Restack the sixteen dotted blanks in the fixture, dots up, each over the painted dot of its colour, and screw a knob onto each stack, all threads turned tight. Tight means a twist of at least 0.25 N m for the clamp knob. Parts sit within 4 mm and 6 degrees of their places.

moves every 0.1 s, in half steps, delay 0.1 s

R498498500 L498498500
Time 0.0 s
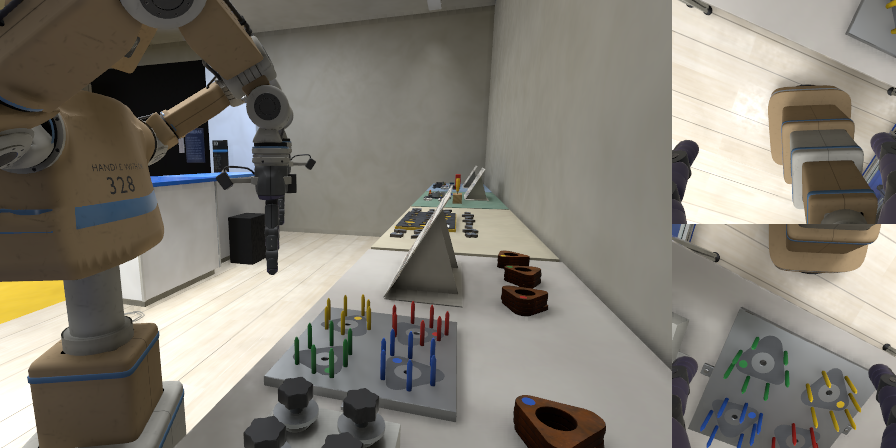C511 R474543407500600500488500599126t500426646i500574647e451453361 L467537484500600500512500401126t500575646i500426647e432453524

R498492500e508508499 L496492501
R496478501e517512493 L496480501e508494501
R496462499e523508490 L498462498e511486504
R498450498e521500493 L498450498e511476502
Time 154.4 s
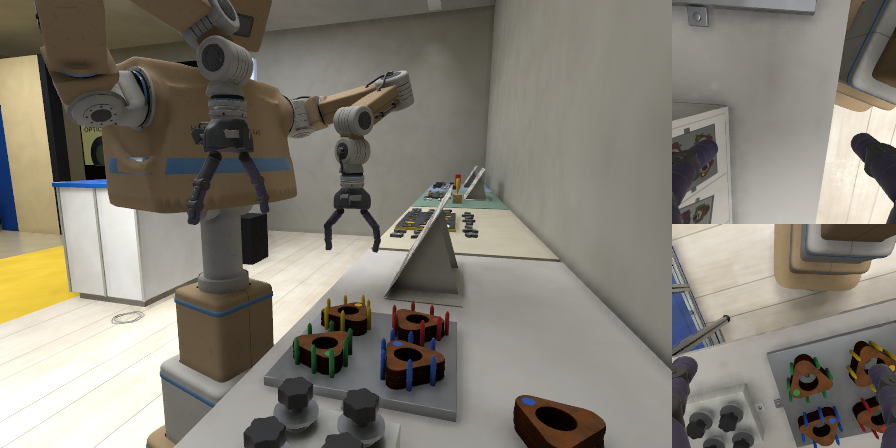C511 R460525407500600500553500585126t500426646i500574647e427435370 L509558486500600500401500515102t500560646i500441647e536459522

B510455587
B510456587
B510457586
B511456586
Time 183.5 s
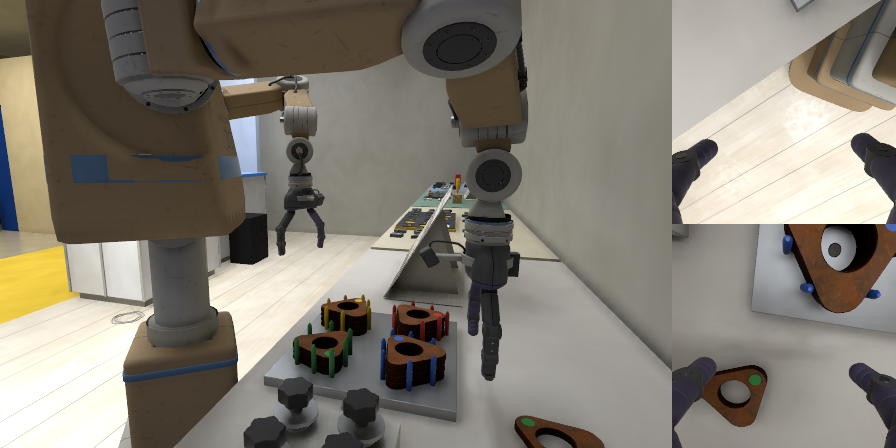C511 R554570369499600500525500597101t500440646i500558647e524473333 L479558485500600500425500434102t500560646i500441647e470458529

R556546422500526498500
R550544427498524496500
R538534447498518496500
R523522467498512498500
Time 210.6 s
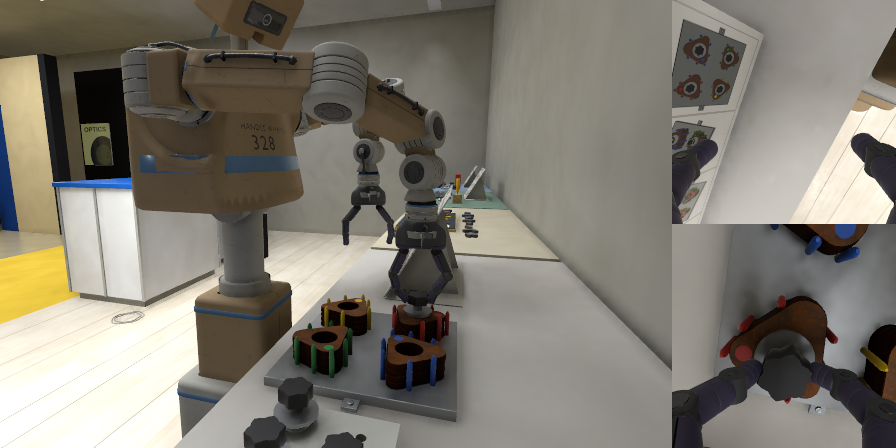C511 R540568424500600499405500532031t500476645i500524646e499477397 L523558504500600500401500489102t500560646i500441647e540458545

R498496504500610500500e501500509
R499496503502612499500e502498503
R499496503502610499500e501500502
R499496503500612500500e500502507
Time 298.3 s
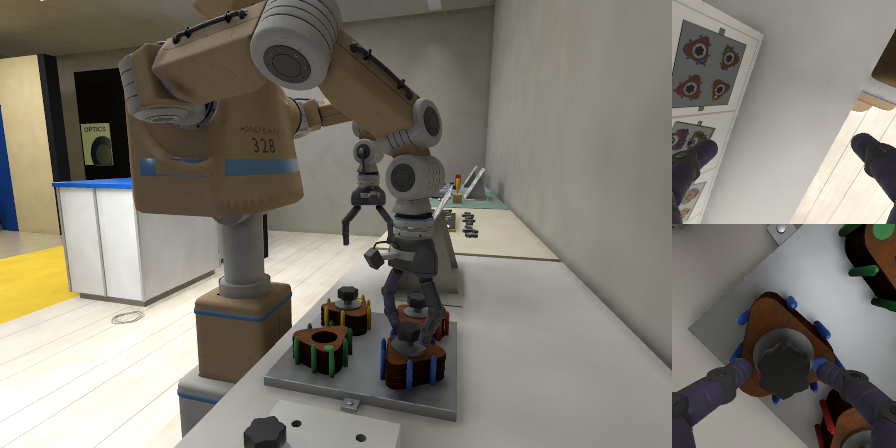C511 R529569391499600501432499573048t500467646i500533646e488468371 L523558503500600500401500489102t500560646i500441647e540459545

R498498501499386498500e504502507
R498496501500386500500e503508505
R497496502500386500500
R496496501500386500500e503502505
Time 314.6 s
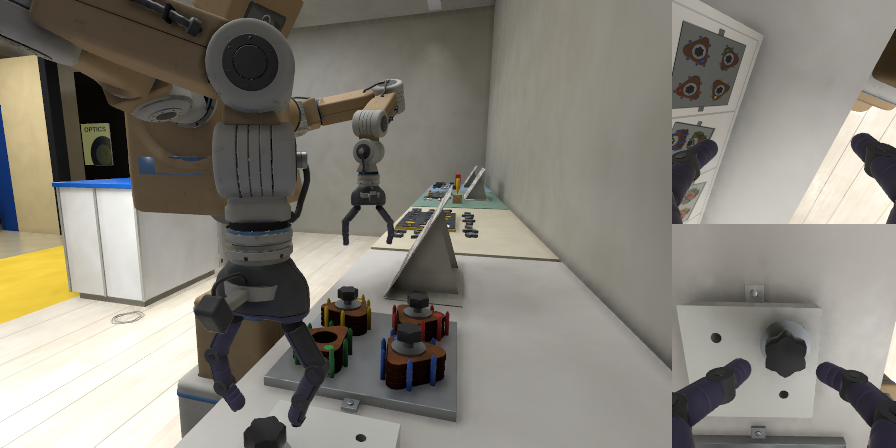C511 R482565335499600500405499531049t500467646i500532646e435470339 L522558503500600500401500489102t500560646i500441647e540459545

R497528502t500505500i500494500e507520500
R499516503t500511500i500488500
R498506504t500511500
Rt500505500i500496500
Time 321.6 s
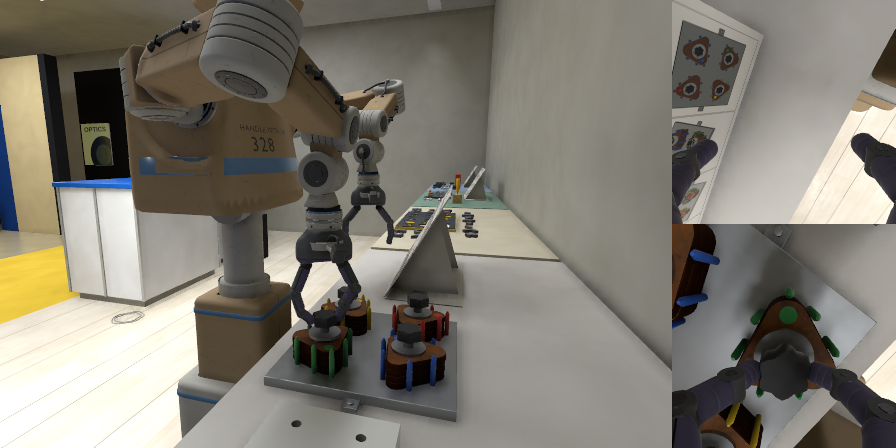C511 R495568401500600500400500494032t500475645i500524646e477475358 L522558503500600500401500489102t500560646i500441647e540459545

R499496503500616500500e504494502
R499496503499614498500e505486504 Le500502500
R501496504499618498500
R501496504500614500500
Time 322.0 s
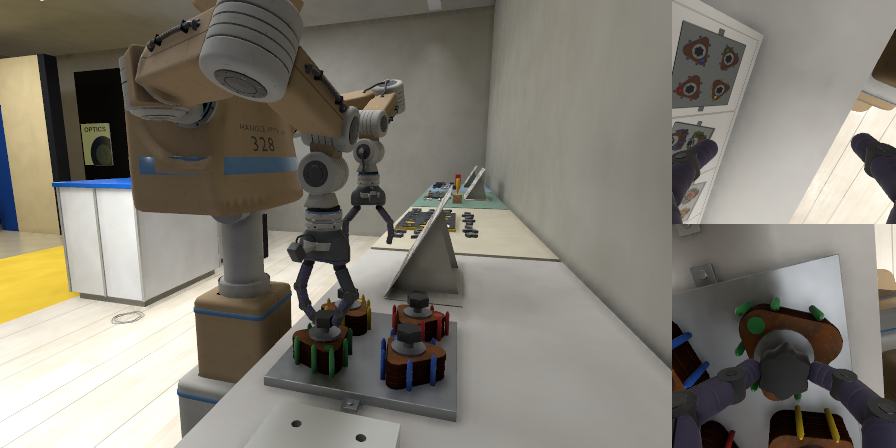C511 R495568401500600500429500570032t500475645i500524646e478474358 L523558503500600500401500489102t500560646i500441647e540459545

R501496502500616500500e499506498
R501496502499614498500
R501496502499616498500e504492502
R501496502500614500500e506486506 Le499502498
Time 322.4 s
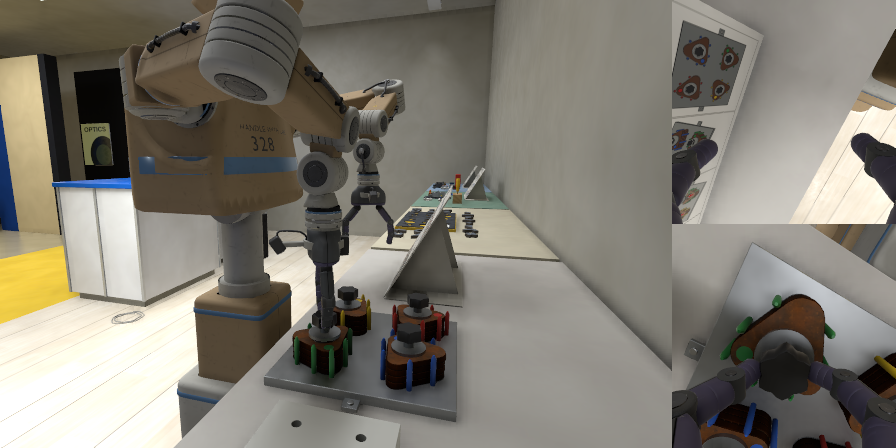C511 R495568401500600500506500600032t500475645i500524646e478474358 L523558503500600500401500489102t500560646i500441647e540459545

R501496502500614500500
R501496502500614500500
R501496502499614498500e503504501
R500498500499616498500t500517494i500476491
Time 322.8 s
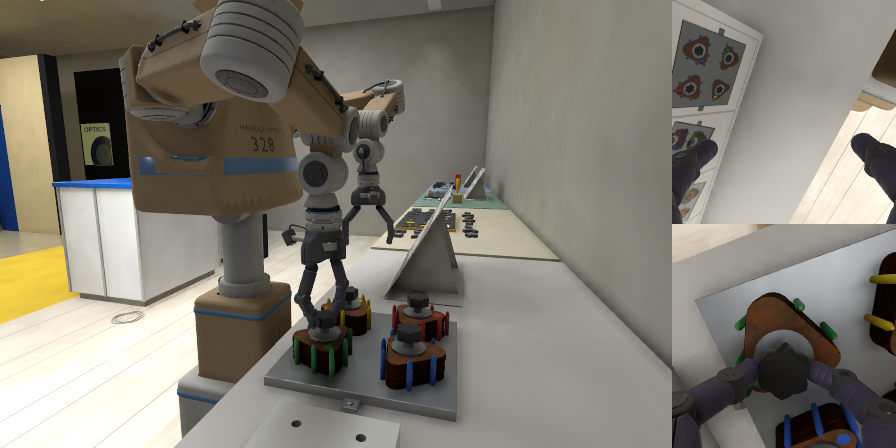C511 R495568401500600500578500563032t500475645i500524646e478474358 L523558503500600500401500489102t500560646i500441647e540459545

R500498500500604500500t500506498i500492498
R500498500500584500500t500499500i500501500
R500498500500516500500t500497500i500503500
R498498501500452500500t500496500i500505500e505490504
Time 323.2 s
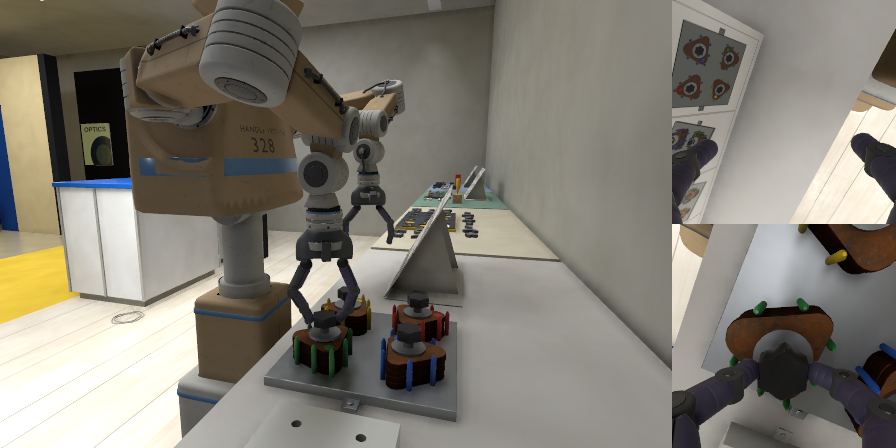C511 R496568401500600500600500503036t500472646i500525646e477476357 L523558503500600500401500489102t500560646i500441647e540459545

R497498499500408500500t500494500i500508500
R497498502500392500500t500496500i500506500
R497498502500388500500
R497496502499386498500
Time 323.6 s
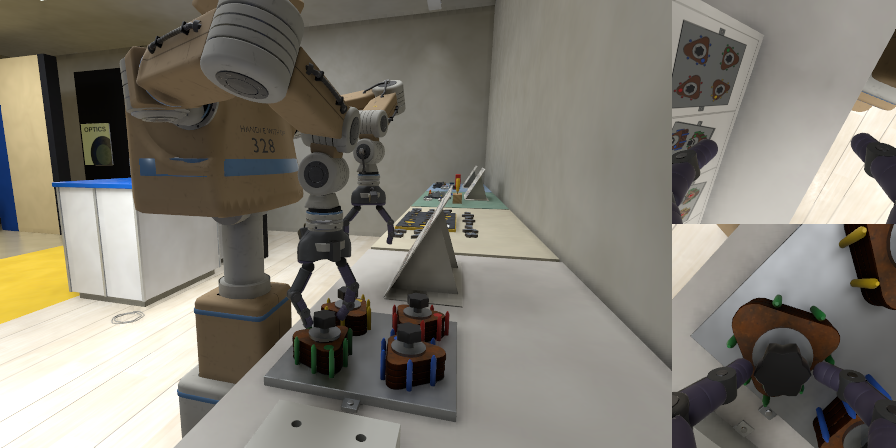C511 R496568401500600500577500564048t500467646i500532646e478474358 L523558503500600500401500489102t500560646i500441647e540459545

R498496501499386498500e504488502
R498498501500384500500
R498498501500384500500
R497498502500386500500
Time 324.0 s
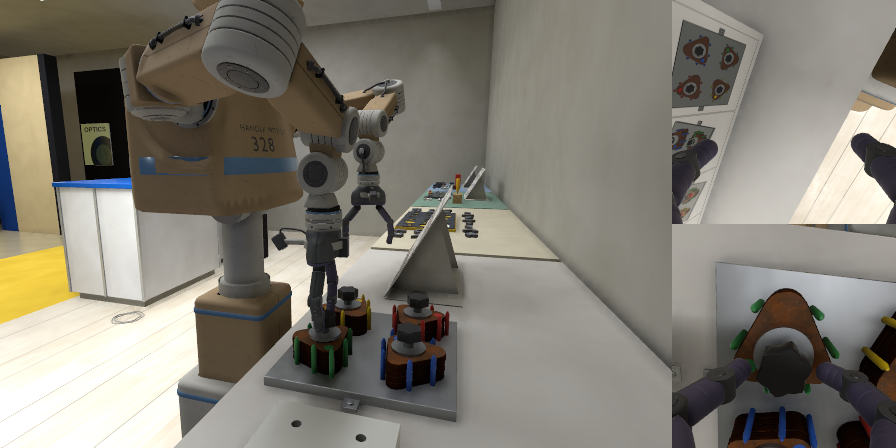C511 R496568401500600500504500600048t500467646i500532646e478473358 L523558503500600500401500489102t500560646i500441647e540459545

R498496501499386498500e504488507
R498496501499386498500
R497496502500384500500
R499496503500386500500
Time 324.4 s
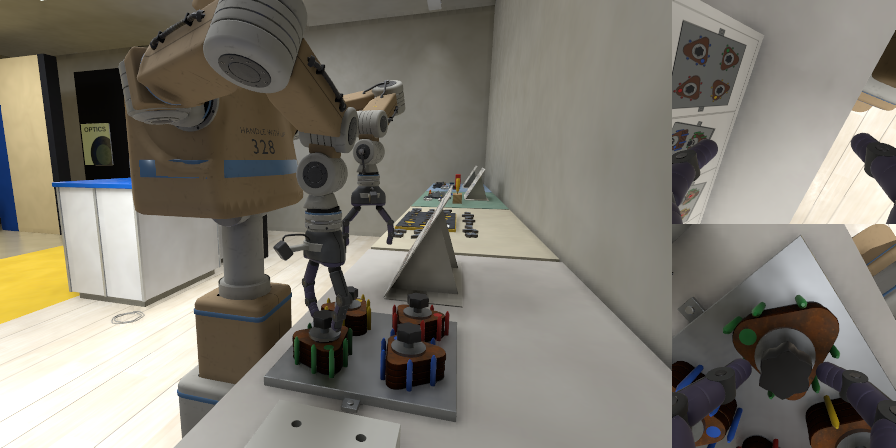C511 R496568401501600500428500569048t500467646i500532646e478471359 L523558503500600500401500489102t500560646i500441647e540459545

R500498500500386500500e505488504
R498498501500388500500
R498498501499388498500
R496500501499388498500
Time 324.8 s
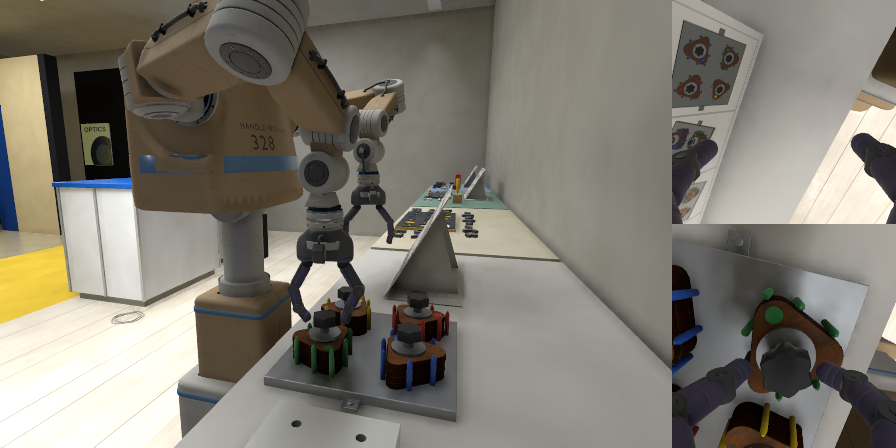C511 R496568401500600501400500493048t500467646i500532646e479469360 L523558503500600500401500489102t500560646i500441647e540459545

R497496502500384500500
R497496502500386500500e504488507
R498498501500384500500
R498498501500386500500
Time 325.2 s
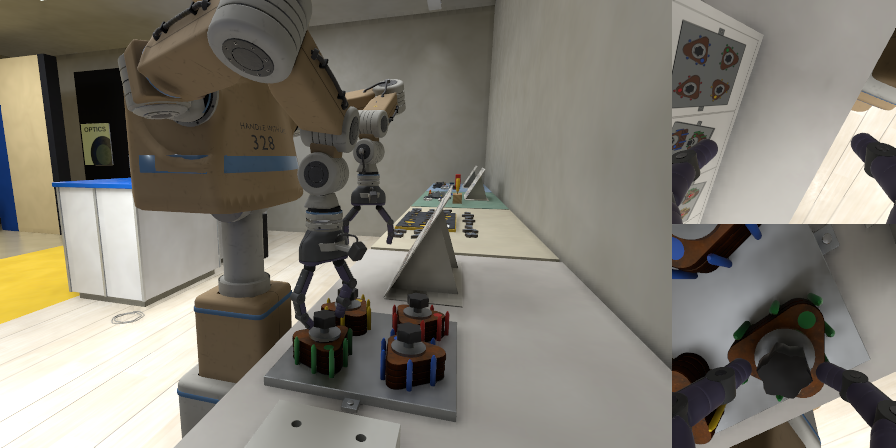C511 R496568401500600500438500421048t500467646i500532646e480467361 L522558503500600500401500489102t500560646i500441647e540459545

R499496503502386499500
R498496501500384500500
R497498499500384500500
R498498501500384500500t500505500i500495500e500506500
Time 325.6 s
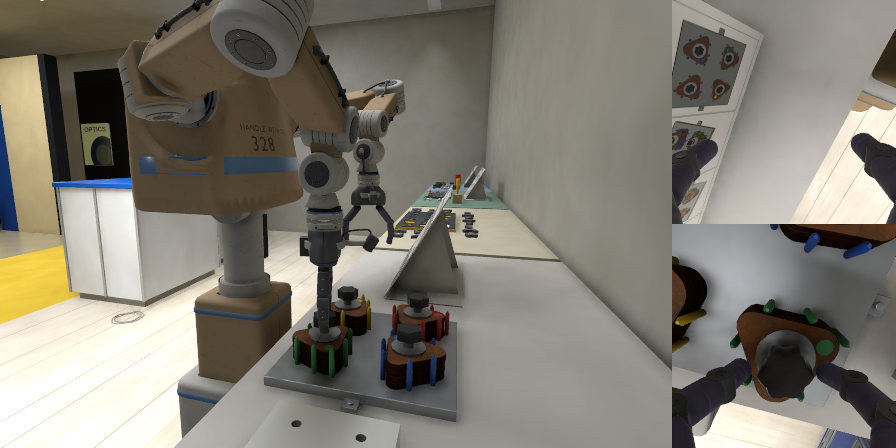C511 R496568401499600500517500402048t500467646i500532646e480466361 L523558503500600500401500489102t500560646i500441647e540459545

R498498501500386500500t500511500i500489500
R497498502500392500500t500511500i500489500
R498496501500434500500
R497496499500474500500t500504499i500493498
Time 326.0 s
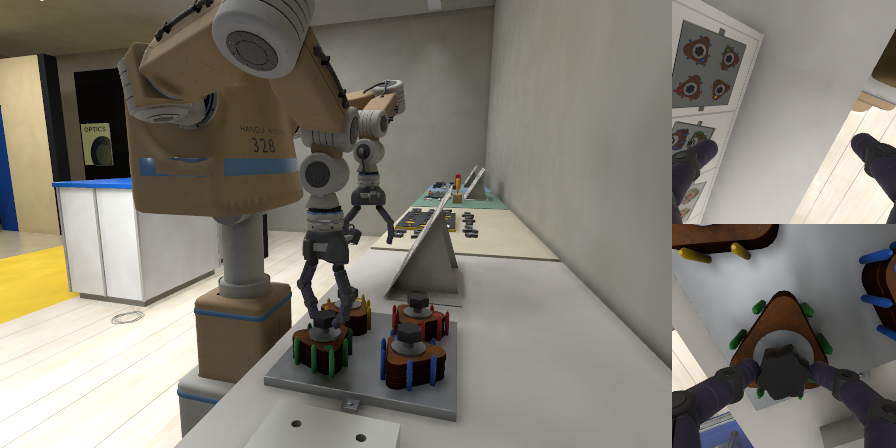C511 R496568401499600500582500442034t500474646i500525647e480466361 L523558503500600500401500489102t500560646i500441647e540459545

Rt500513495i500480493
Rt500521491i500469486
R498498501500508500500t500521491
R498498501500548500500t500524491i500468486
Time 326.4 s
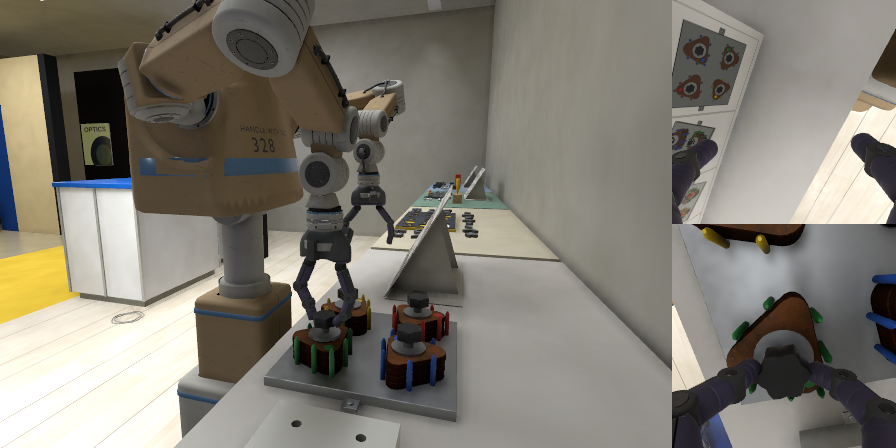C511 R496568401499600500584501446032t500475646i500524646e480466361 L523558503500600500401500489102t500560646i500441647e540459545

R498496501500590500500e499506498
R498496501500610500500
R498496501500614500500
R498496501499616498500e498506497
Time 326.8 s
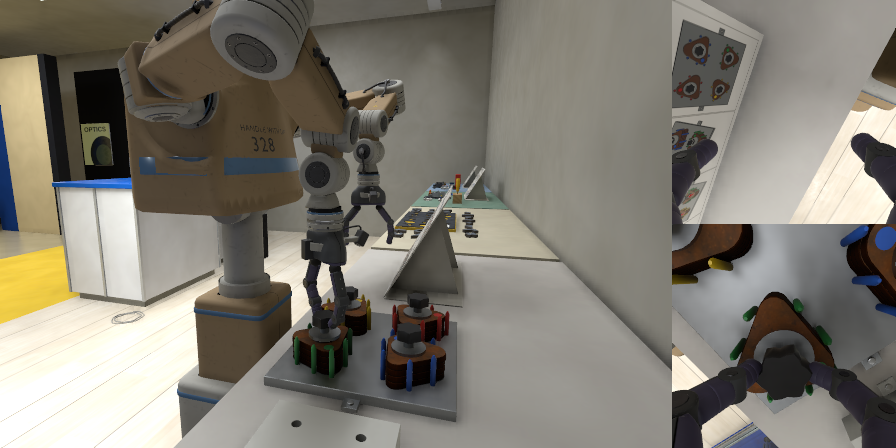C511 R496568401499600500535501406031t500476646i500524646e479468360 L523558503500600500401500489102t500560646i500441647e540459545

R498496501499614498500
R498496501500614500500
R498496501500614500500
R497496502500614500500e498504497
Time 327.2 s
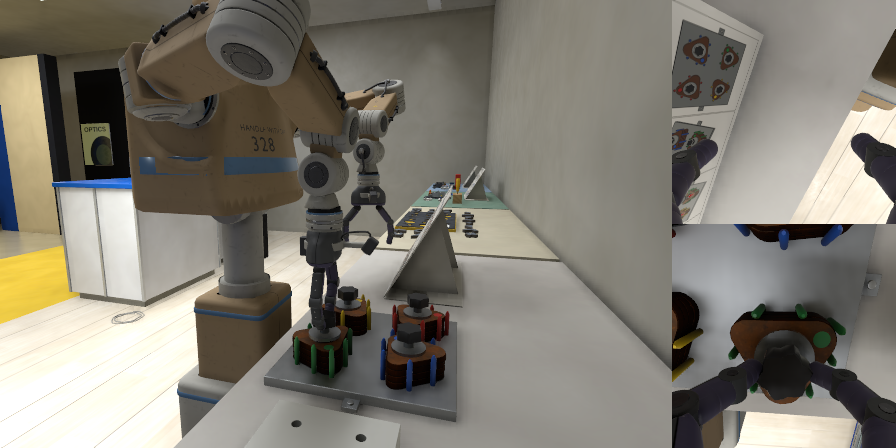C511 R496568401500600500454500411031t500476646i500524646e479470359 L523558503500600500401500489102t500560646i500441647e540459545

R497496502500616500500
R498496504500614500500
R498496504500614500500
R499496503500614500500
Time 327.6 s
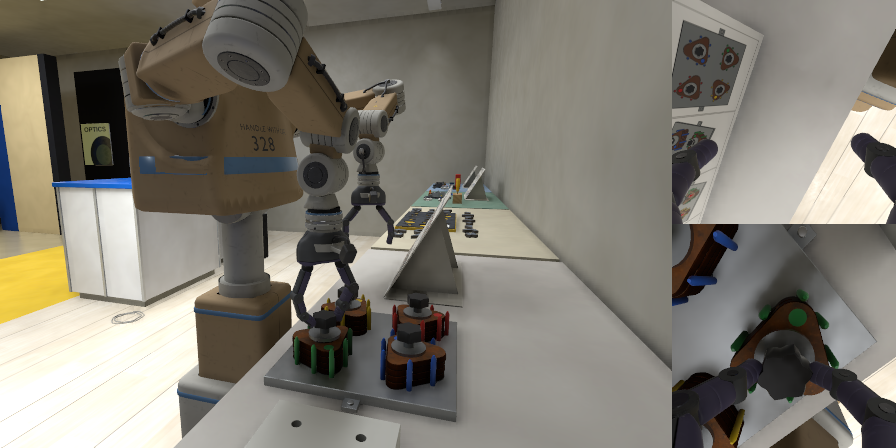C511 R496568401500600500403500474031t500476646i500524646e478472358 L523558503500600500401500489102t500560646i500441647e540459545

R499496503500616500500e501504502 Le499502498
R499496503500616500500
R499496503500618500500
R501496504500616500500
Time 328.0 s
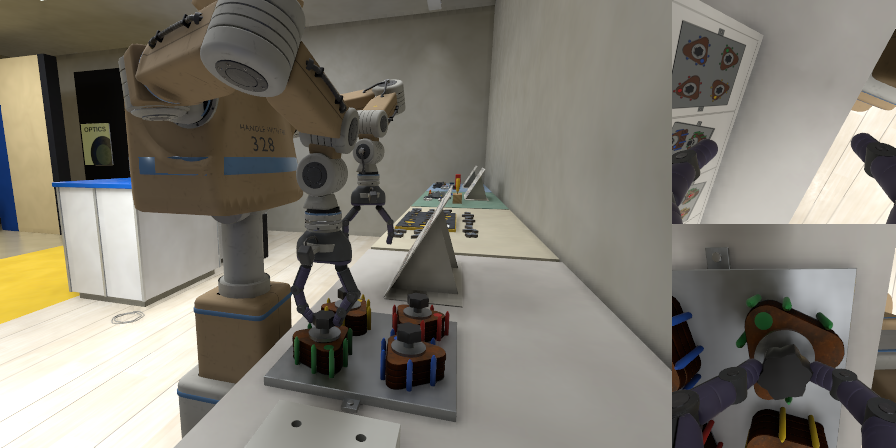C511 R495568401500600500416500554031t500476646i500524646e478473358 L522558503500600500401500489102t500560646i500441647e540459545

R501496504500614500500
R501496504500616500500e504502502
R502496503500614500500
R502496503500616500500
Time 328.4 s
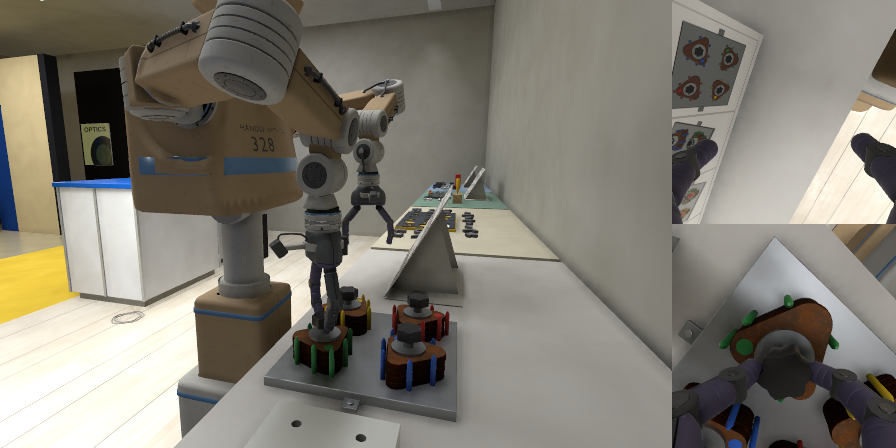C511 R495568401500600500484500599031t500476646i500524646e478475358 L522558503500600500401500489102t500560646i500441647e540459545

R501496502500616500500e504496502
R501498502499616498500e506488506 Le501500502
R501496502499616498500
R501496502500614500500
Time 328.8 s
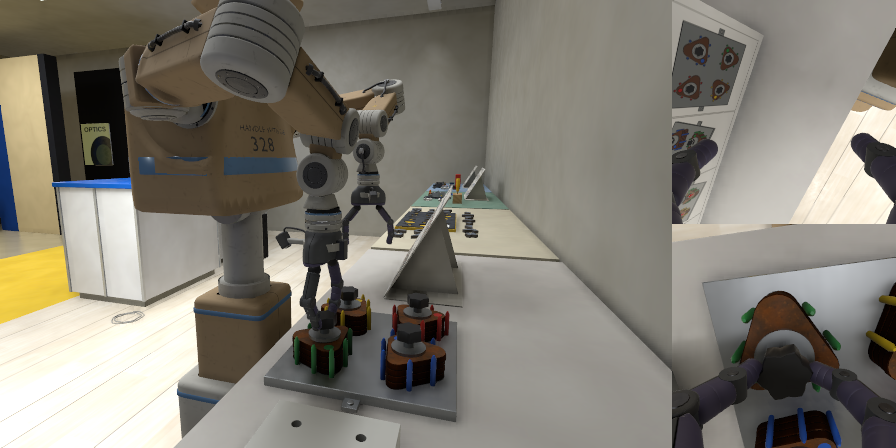C511 R495569401500600499563500578031t500476646i500524646e478474358 L523558503500600500401500489102t500560646i500441647e540459545

R501498502500614500500t500517494i500474490e499506498 Le500500500
R500496500500604500500t500506499i500491498
R500496500499580498500t500499500i500501500
R500498500500518500500t500497500i500503500
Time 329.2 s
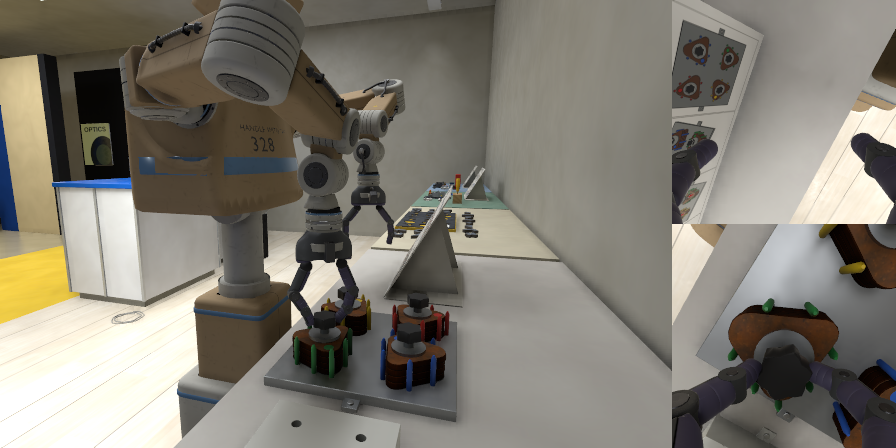C511 R495568401500600500599500511033t500475646i500524646e478475358 L523558503500600500401500489102t500560646i500441647e540459545

R500498500500452500500t500496500i500505500
R498498501500410500500t500493500i500508500e504490502 Le500500500
R498498501499390498500t500493499i500506500
R497496502500384500500t500496500
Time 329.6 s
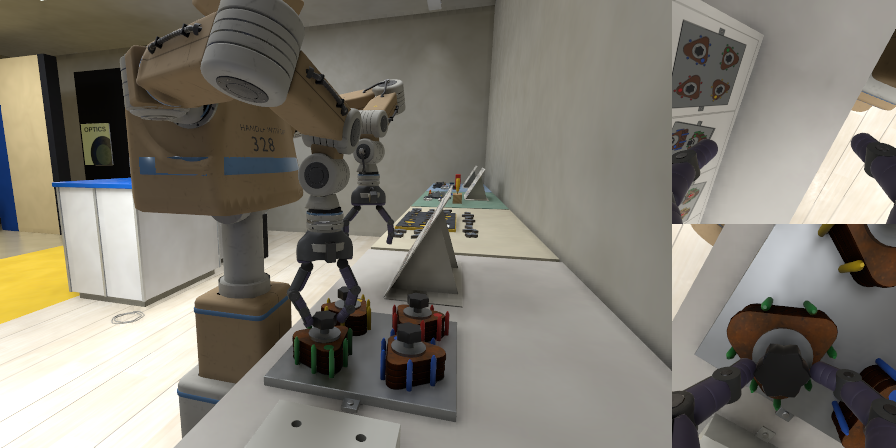C511 R496569401500600500589500546045t500469646i500530646e478474358 L523558503500600500401500489102t500560646i500441647e540459545

R497496502500384500500t500499500
R498498501500384500500t500501500e504488502
R498498501500384500500t500501500
R498496501500384500500
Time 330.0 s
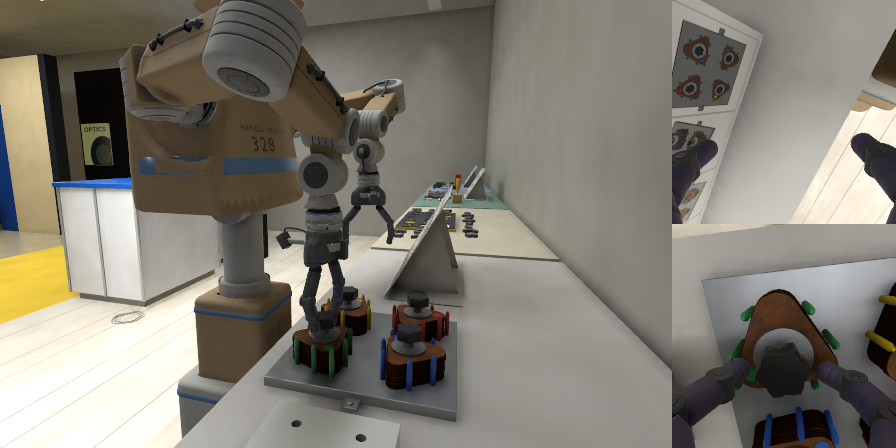C511 R496569401500600500525500597049t500466646i500532646e478472359 L523558503500600500401500489102t500560646i500441647e540459545

R498496501500386500500
R498498501500386500500e503490501
R497498502500384500500
R498498501499384498500
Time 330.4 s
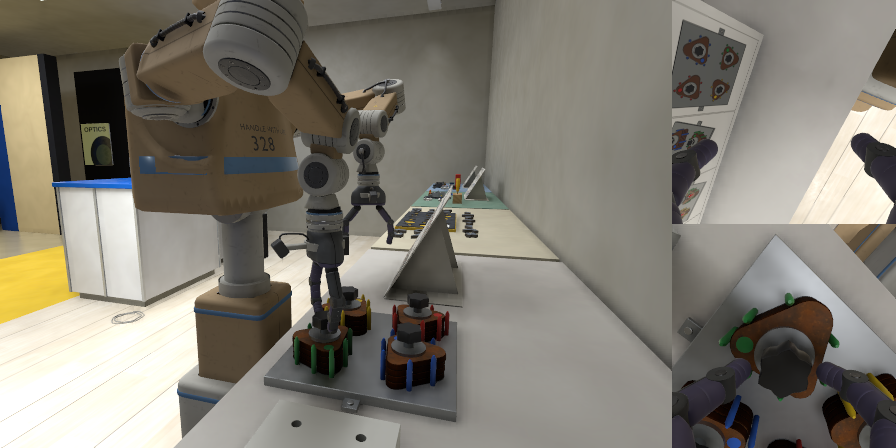C511 R496568401500600500445500583049t500467646i500533646e479471359 L523558503500600500401500489102t500560646i500441647e540458545

R498498501499384498500
R498496501500384500500e503490505
R497496502500384500500
R497496502500384500500
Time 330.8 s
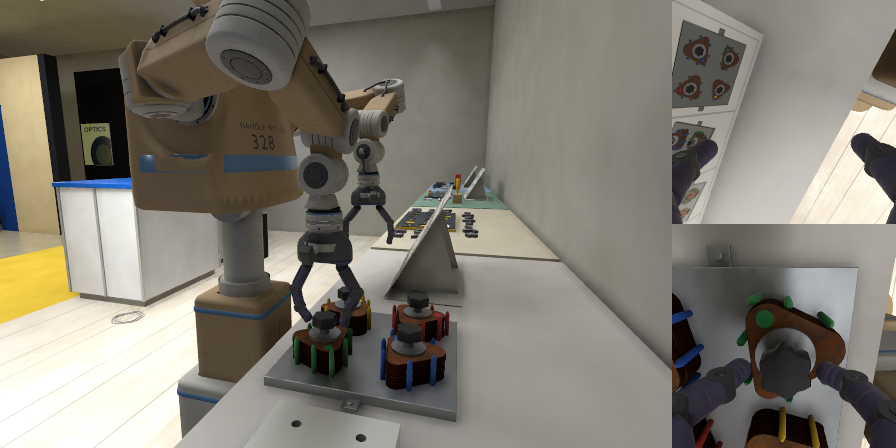C511 R496569401500600500401500514049t500467646i500533646e479469360 L522558503500600500401500489102t500560646i500441647e540459545

R498496501500386500500e504490507
R498498501500386500500
R498498501502388499500
R498498501500386500500e504492507
